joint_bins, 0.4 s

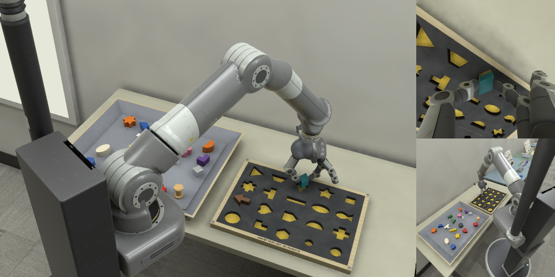R joints 2 58 -1 79 -12 48 17, 712 -36 862, 3 -2 -100, 84 -54 3, 26, tips 0 -25 176, 30 105 172, 0 24 178, -30 100 174. Torso joints 840. Base. Camera -369 -734 2042, 52 57 -64, 75 -66 2

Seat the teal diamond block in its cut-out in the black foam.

127 130 127 129 130 125 132 19 128 128 128 128 128 128 128 128 128 128 128 128 128 128 128 128
